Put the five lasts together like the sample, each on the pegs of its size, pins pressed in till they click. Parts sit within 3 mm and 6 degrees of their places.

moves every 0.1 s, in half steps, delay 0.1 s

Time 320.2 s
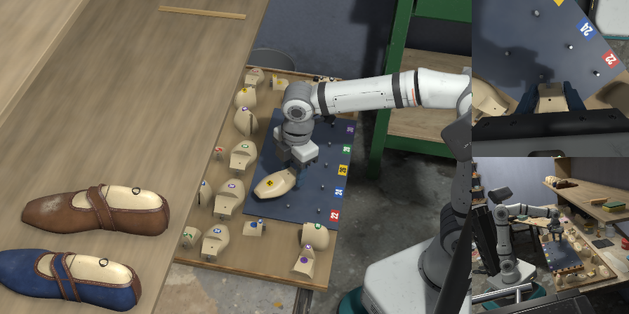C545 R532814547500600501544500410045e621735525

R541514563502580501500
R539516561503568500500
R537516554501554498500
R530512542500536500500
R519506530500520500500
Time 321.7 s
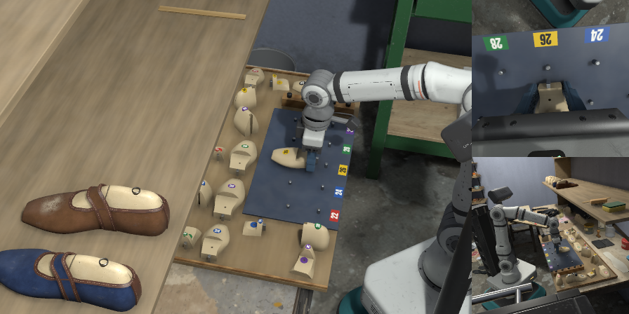C545 R544821565501600501478501402045e624734527

hold
R500504500
R498508499500502500500
R498508499
R498506499500500500510
hold
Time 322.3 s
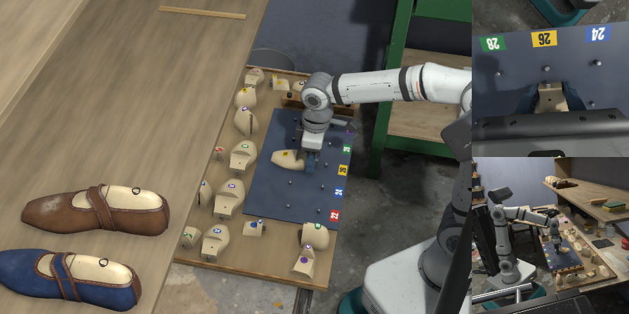C545 R544823565501600501477501403045e623734527

R500502500
hold
R500496500
R500480500
R500458503
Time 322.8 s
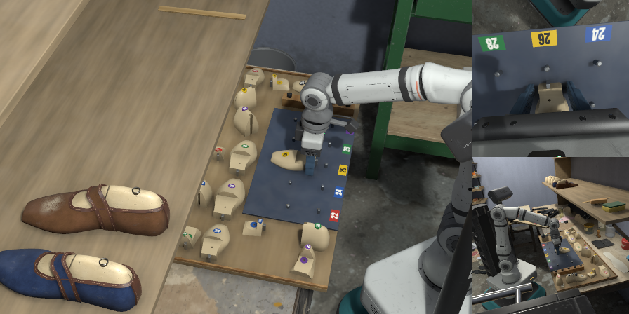C545 R544822565501600501478501403055e624734527

R494434516500492500500
R487426536500482500473
R476450561500466500500
R470484580500454500500
R468508591500442500500
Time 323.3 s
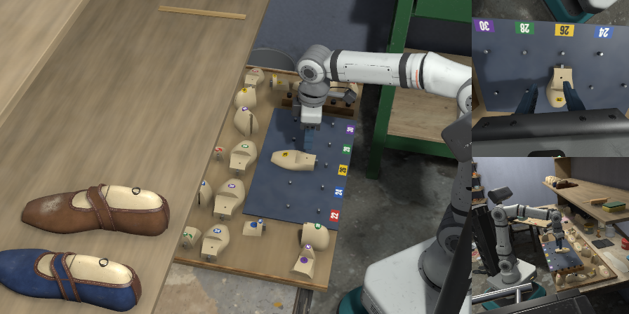C545 R539809576501600500500500400034e619735530

R470514591500436500500
R473514588500432500500
R476510585502430501500
R479506585502428501500
R479506585502426501500
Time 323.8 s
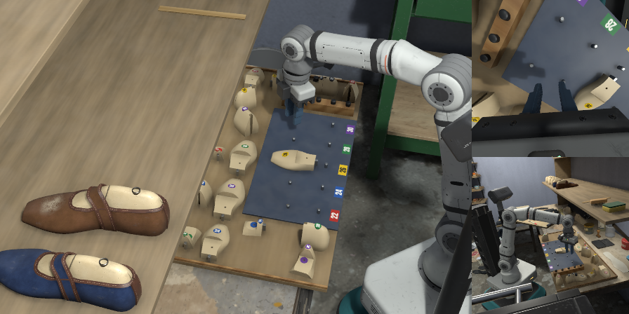C545 R532811599500600500558500418028e606740543

R480506586502426501500
R481504585500426500500
R482502588500428500500
R482502590502430501500
R482502593502436501500
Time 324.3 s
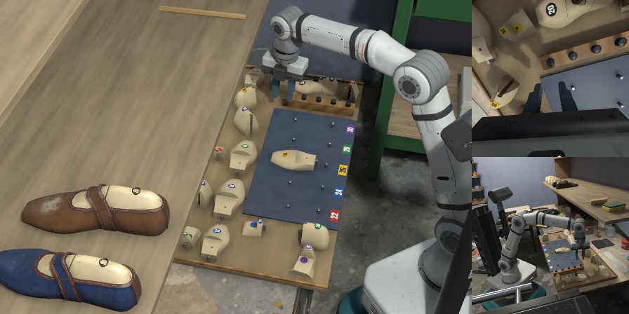C545 R527812622500600500596500470028e595749559

R480502592503442500500
R483504586502454501500
R486500573500466500500
R491500556500480500500
R491502537502488501500
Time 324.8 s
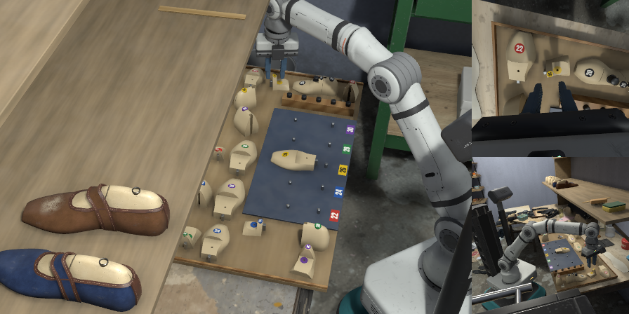C545 R523813643501600500600499508028e586763574

R497500519
hold
R500498500
hold
hold
R501518498
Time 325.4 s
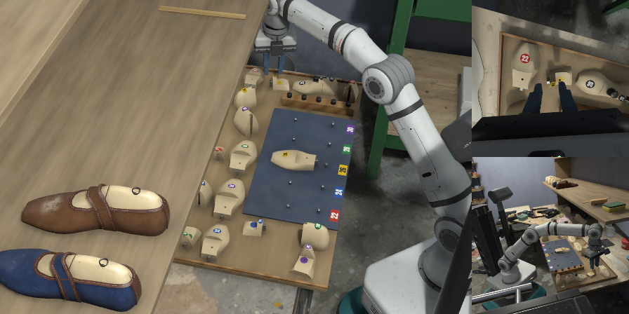C545 R523813645500600500600500510028e585765576

R503534497
R503536497
R501526498
R500516500
R500510500
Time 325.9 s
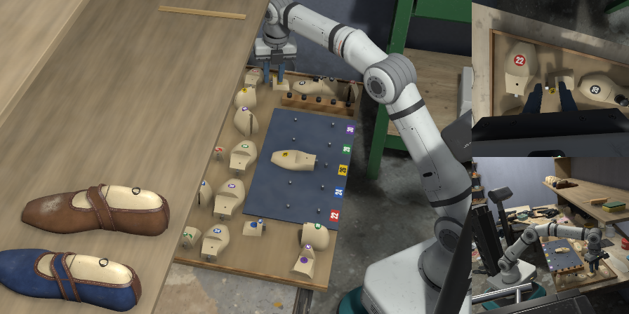C545 R523820645500600500600500510028e586763575

hold
hold
R500498500500500497472
hold
R498500499500500500500
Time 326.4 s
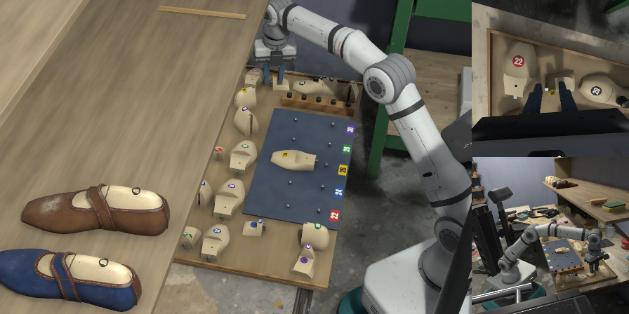C545 R523821645501600500600499510019e585764576

hold
R500500500
hold
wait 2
R505478494500506503500
R509456487502516510500
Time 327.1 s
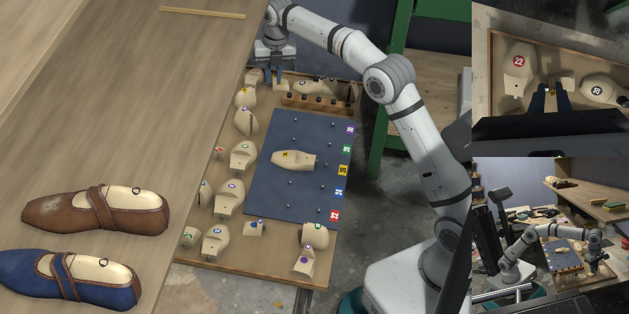C545 R523820645500600500600500508017e586763575

R518440473503536524500
R526442461502558537500
R535450445496576531500
R536466435488584516500
R531486434481590507500
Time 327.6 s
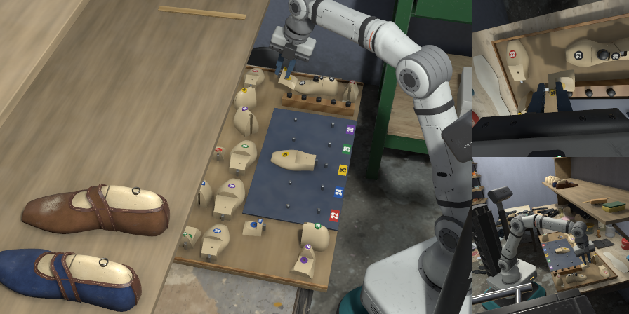C545 R530807633479598506587521456017e602746559

R530494436479594506500
R529502437478594504500
R526504437478596504500
R522508439479596503500
R520508441479596503500
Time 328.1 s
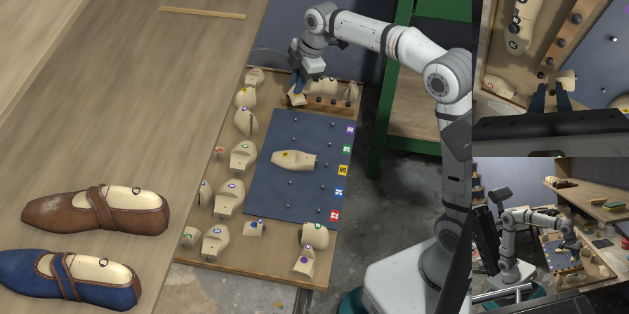C545 R538808615479598506513509401017e612739545

R519508439478598504500
R519506439478598507500
R517504438479596506500
R516502437478596504500
R513500434478596504500
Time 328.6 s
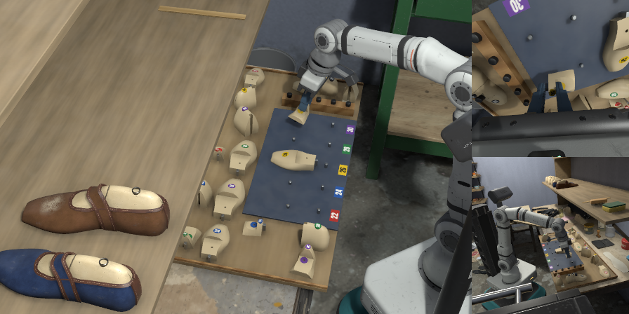C545 R542809601479598506439492421017e621735534

R514496432478596504500
R512494428479594500500
R512490423480592496500
R510488416482586487500
R513488410483576480500
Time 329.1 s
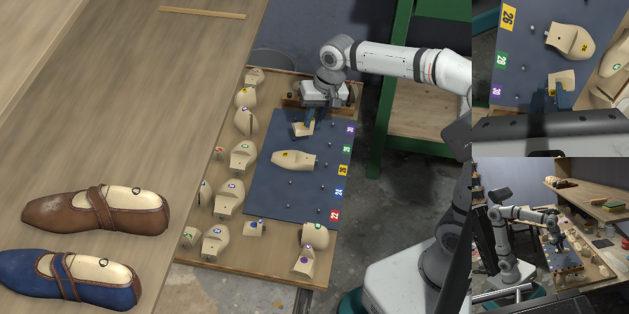C545 R545807581486599505401486495017e629734525

R511500411487554478500
R509512420490532481500
R505524446495514488500
R503528473
R501520490
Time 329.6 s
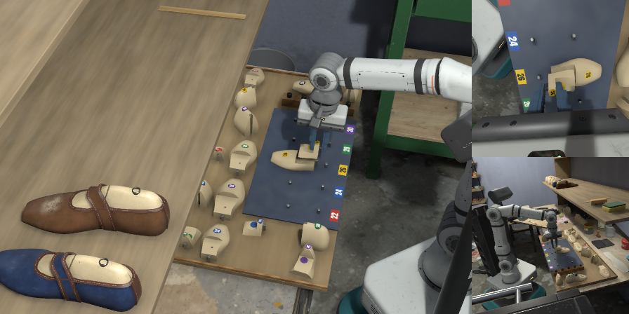C545 R547811564500600501403500523017e629734524

hold
hold
hold
R493504502501500498500
R489510504
R490512502
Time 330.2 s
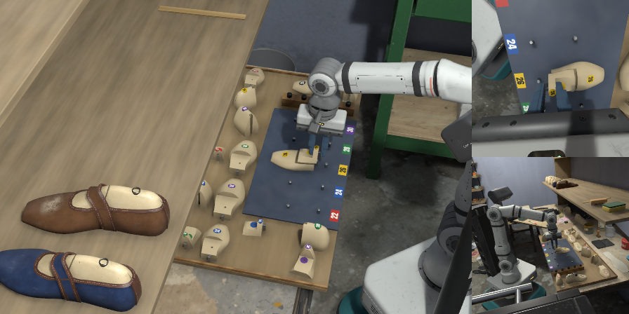C545 R546813564501600501403500523017e628734525

R497506500
R500502500
hold
hold
R500500500500500500510
hold
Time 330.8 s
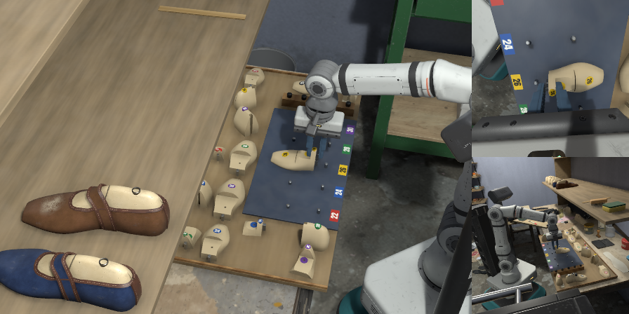C545 R545814565500600501403500523017e627734525

hold
hold
R500490500
R499470502
R492446512500502500500
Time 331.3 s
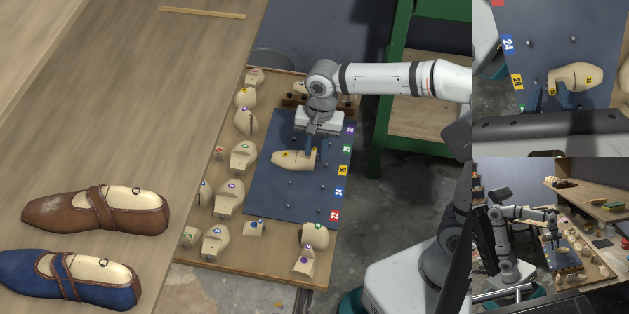C545 R545811565500600501403500523027e628734525

R481432528500508503500
R464440551502516507530
R449466573502526513500
R442492585501534517500
R441508589500540521500
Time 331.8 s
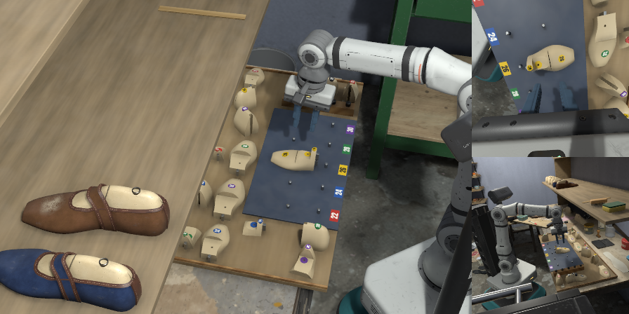C545 R535800579492600502408492539040e620735530

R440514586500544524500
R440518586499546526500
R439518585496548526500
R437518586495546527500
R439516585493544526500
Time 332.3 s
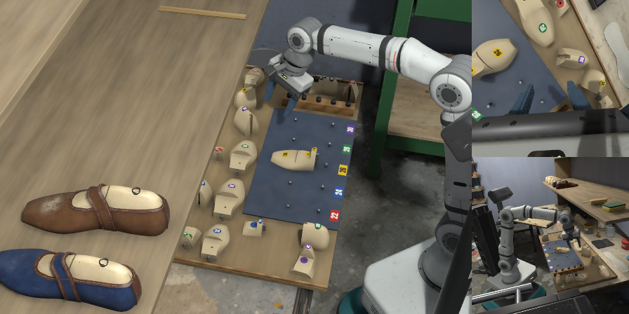C545 R519804601472596506435477572057e609738541

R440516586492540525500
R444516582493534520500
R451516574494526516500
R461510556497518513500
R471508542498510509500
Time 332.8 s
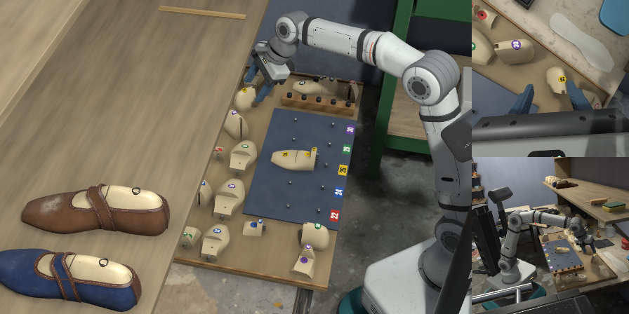C545 R506808621459591510462474588057e599745553

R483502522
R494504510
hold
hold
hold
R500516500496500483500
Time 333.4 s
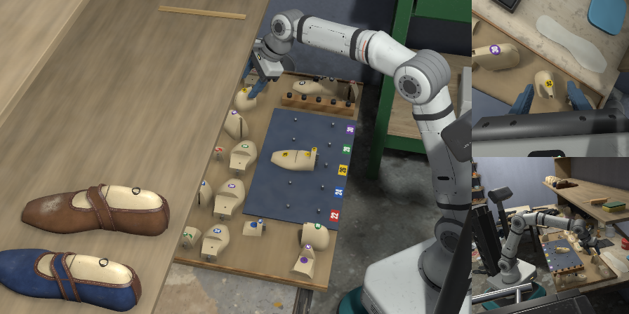C545 R504808624458590510463473589057e597746555

R498534499492500466500
R496544502490500460500
R498538499492500461500
R500538500492500461500
R498538499491500462500
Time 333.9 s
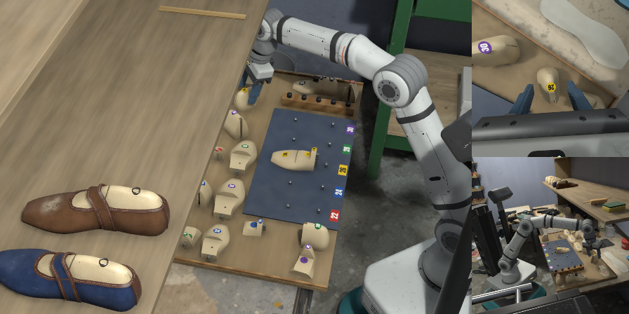C545 R504817624486599504458491590057e582758563

R499534502494500476500
R500528500498500490500
R501516498
R500512500500500500460
R500504500500500500460
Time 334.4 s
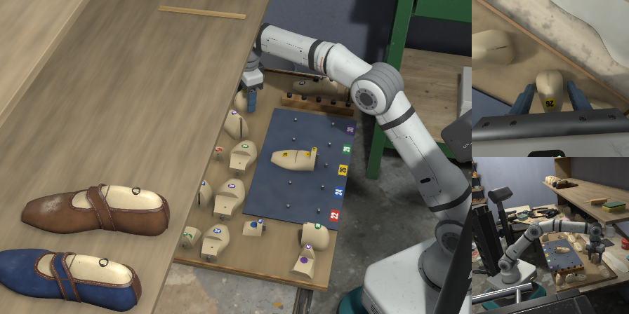C545 R504824624501600500458500591057e577764566

R500500500500500500460
R500500500500500500460
R500500500500500503490
R500500500499500502490
R500500500500500500490
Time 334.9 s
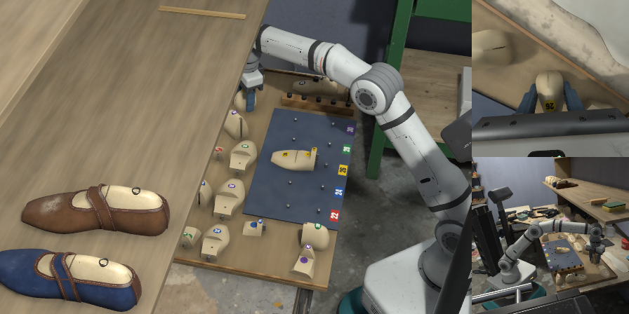C545 R504824624500600500458500591042e577764566

hold
hold
hold
hold
R507482492500496500500
R517464480500490500500
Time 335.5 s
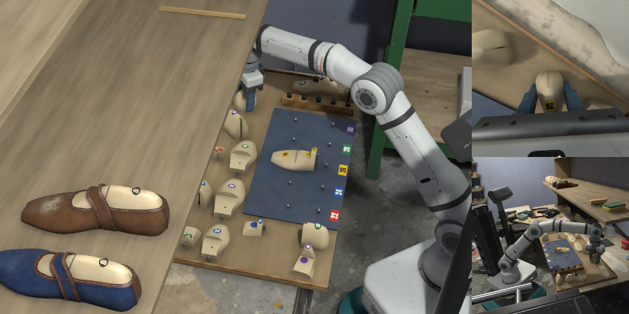C545 R504824624501600500457500590042e577763566

R535458457500472500500
R553468437500452500500
R562476427500436500500
R563482428500426500500
R557488433498420499500
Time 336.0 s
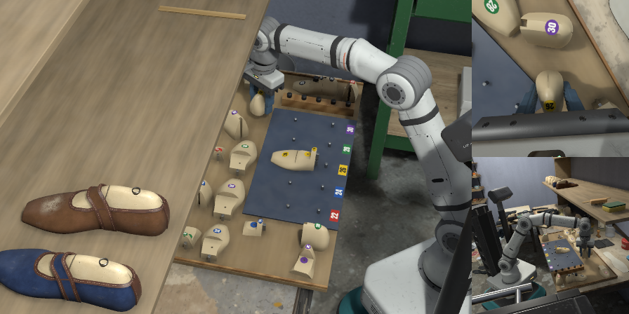C545 R517816608500600501422500562042e592748553

R554486436498416499500
R553486437498414499500
R551482439500412500500
R547482440500410500500
R547480440500410500500
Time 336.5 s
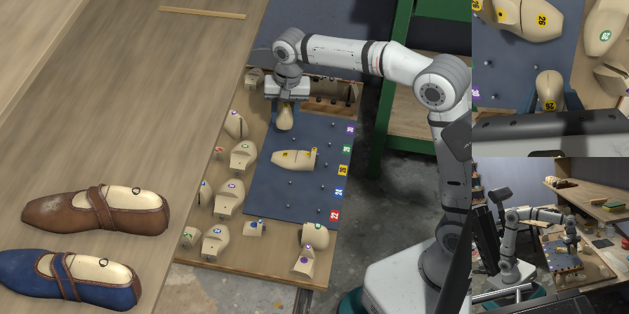C545 R531812592500600501401500488042e607739540

R549478439500412500500
R549476439500412500500
R548474436500414497500
R550472434500416497500
R552466431500422500500
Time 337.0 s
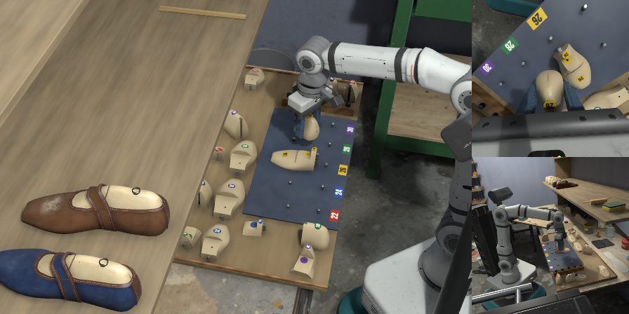C545 R543806575500600501438501421042e623735528

R551468433500430500500
R540496445500446500500
R526528461498462499500
R513542479498480499500
R504536493
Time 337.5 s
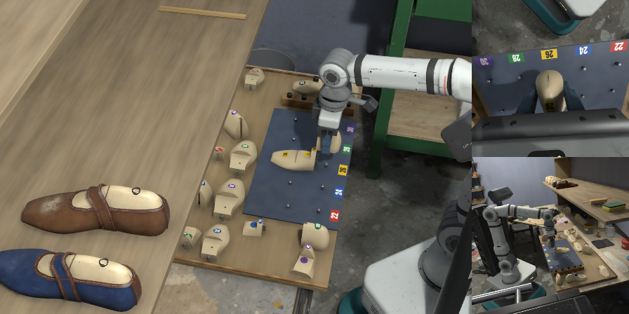C545 R552807563500600501478501403042e635734521

R500520500
R502506501
hold
hold
R500504500
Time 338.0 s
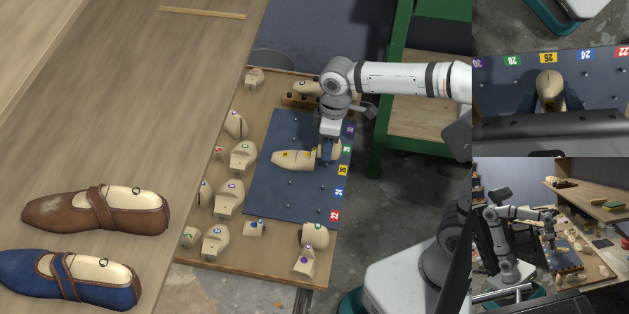C545 R553810563500600501478501403042e635734522

R500508500500502500500
R500512500
R500512500
R500508500
hold
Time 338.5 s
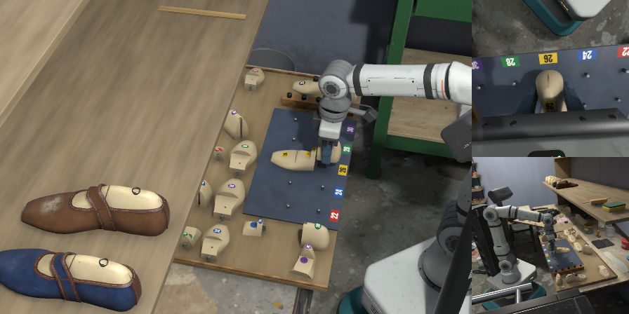C545 R553813563500600501477501403042e634734522

hold
R500514500500498500500
R502528501500496500500
R497530503
R496518502
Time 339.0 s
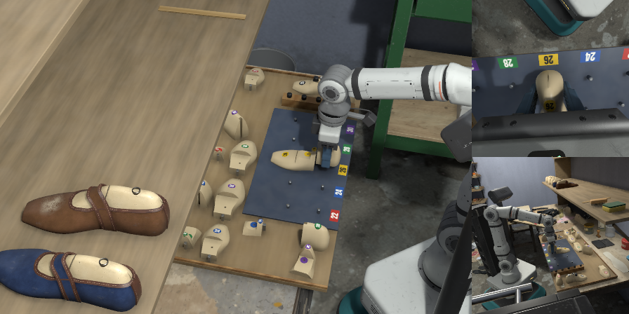C545 R553817563500600501479501402042e633734522

R494512500
R497510500
R500508500
hold
hold
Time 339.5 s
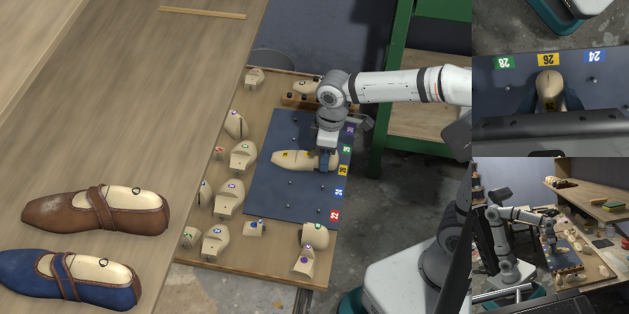C545 R552820563500600501479501402042e632734523

R500498500
hold
R500504500
R500512500500502500500
R498512499
R498508499
R500506500
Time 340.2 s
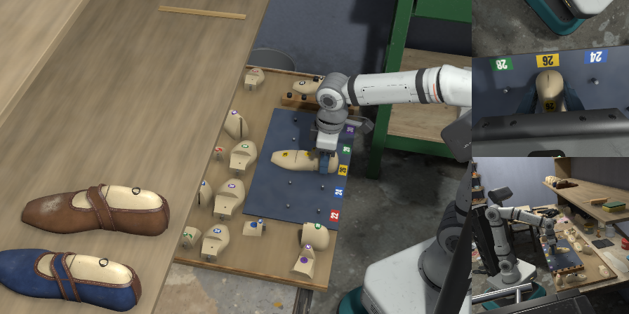C545 R552822563500600501478501402042e631734523

R500504500500500500510
hold
R500500500
hold
R500496500
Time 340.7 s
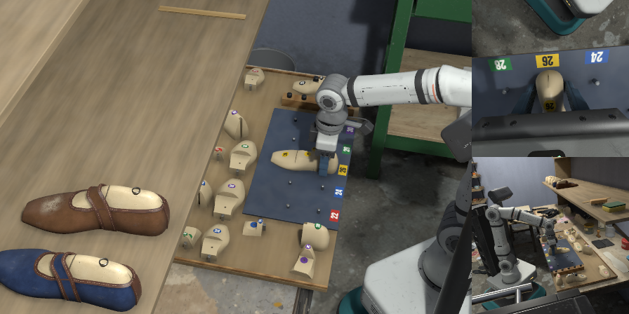C545 R552822563500600501478501402052e631734523

R500478500
R502454501
R502424504
R504410514
R514422544
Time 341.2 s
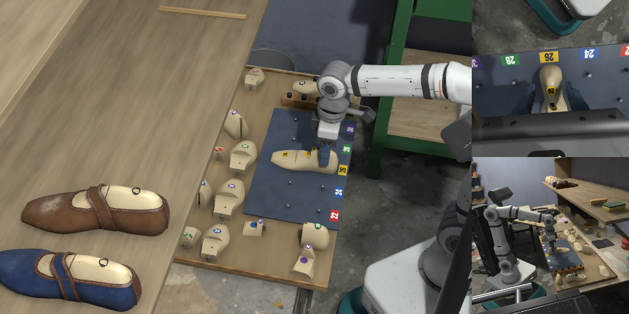C545 R552808565500600501478501403052e634734522

R527448575500500500472
R536484595
R536510601
R536526604
R536528604
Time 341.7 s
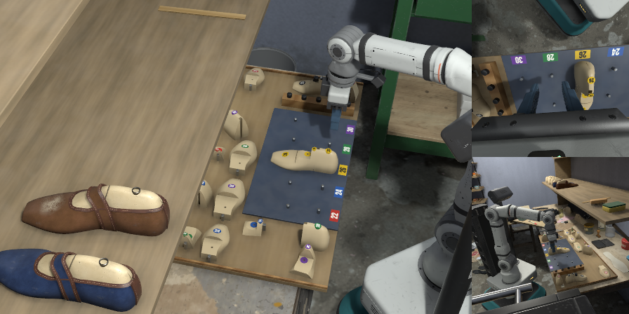C545 R561804588500600500478500403030e629734526

R538530602501500498500
R536530601
R534528591
R528524580
R521518558
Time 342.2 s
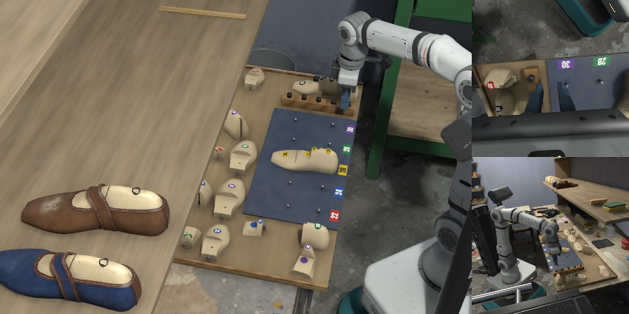C545 R570811612500600500478500403024e622736537

R514512539
R505504518
R502502507
R500500500500500500500
hold
hold
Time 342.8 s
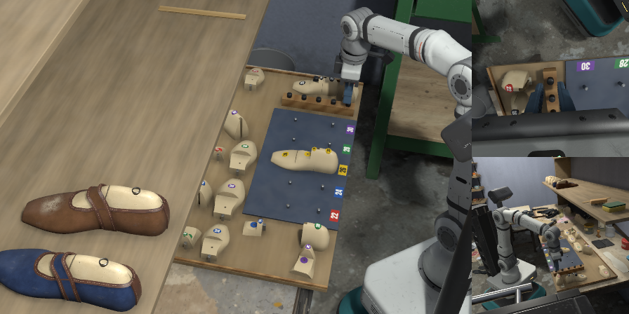C545 R571813617501600500478500403024e621736541

R501506498
R501514498
R500520500
R500522500
R500518500
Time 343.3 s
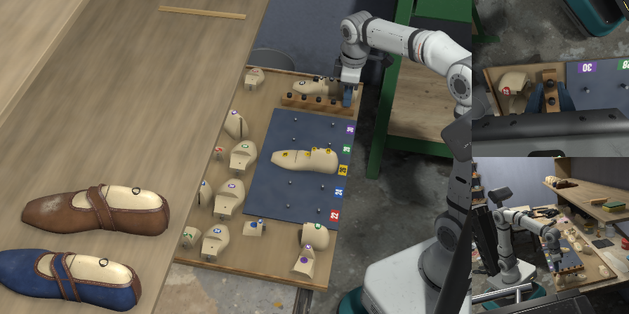C545 R571816617501600500478500403024e621736541

R500510500
R500504500
hold
R500500500500500500476
hold
hold
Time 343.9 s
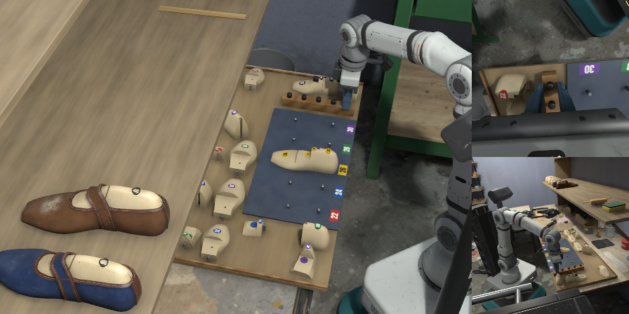C545 R571818617500600500478500403022e621736541

hold
hold
hold
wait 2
R500478500
R500454500
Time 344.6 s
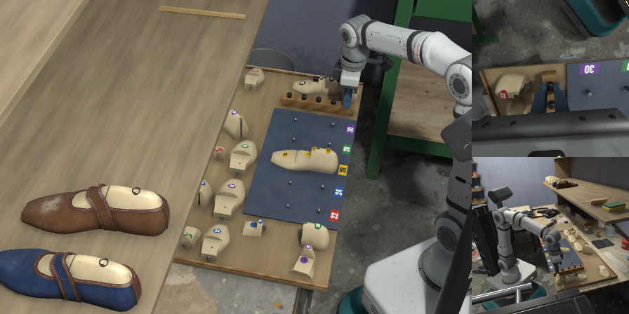C545 R571818617501600500478500403011e621736541

R497426497
R494412492
R481414467
R465430443
R453456424
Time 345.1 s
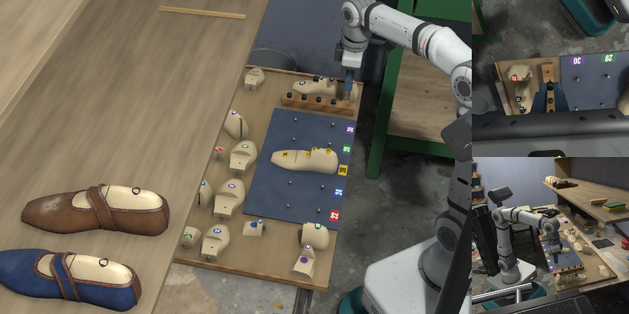C545 R567797611501600501478501403011e623735536

R448482414
R445498409
R445504409
R443508410
R445510409
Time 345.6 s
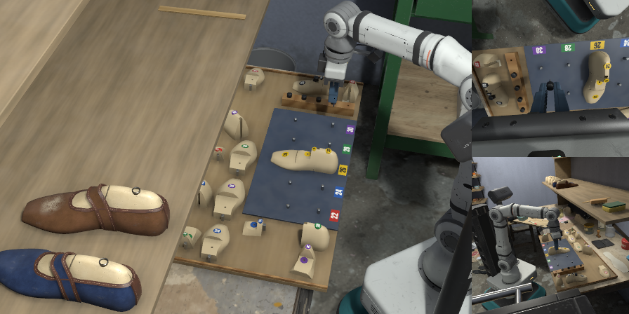C545 R555795590501600501478501403011e625734529

R445516409
R448522414
R456534429
R467544447
R481544470
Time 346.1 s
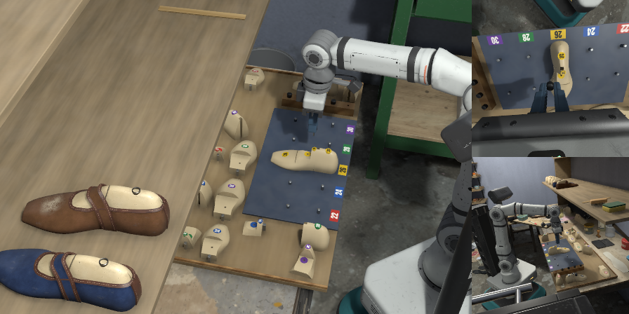C545 R542801569501600501478501403011e624734527

R492534488
R497518497
hold
R500500500
hold
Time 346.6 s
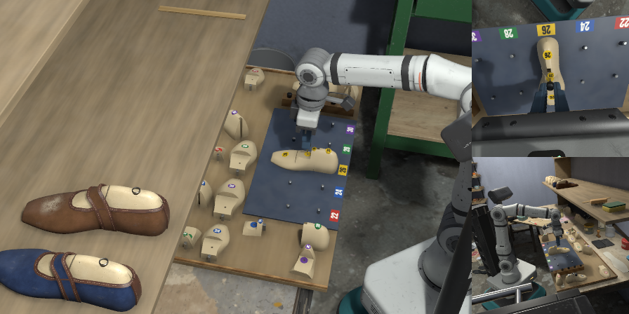C545 R540807566500600501478501403011e623734527

hold
R500502500
R500506500
R500512500
R500512500
R500508500
hold
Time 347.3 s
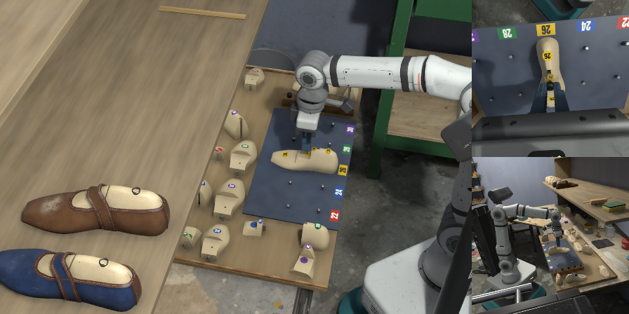C545 R540809566500600501478501403011e623734527

hold
hold
R500504500
R500510500
R499516502
R500518500
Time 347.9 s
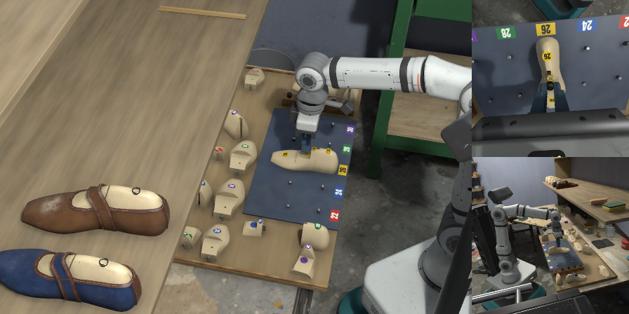C545 R540810566500600501478501403011e623734527

R500520500
R500520500
R500526500
R500528500
R500520500
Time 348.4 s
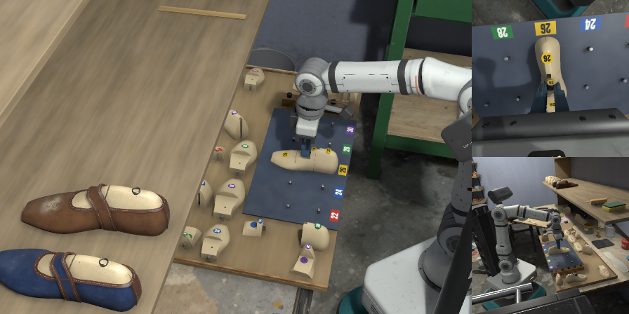C545 R540814566500600501478501403011e622734527

hold
hold
R500508500
R500496500
R500492500
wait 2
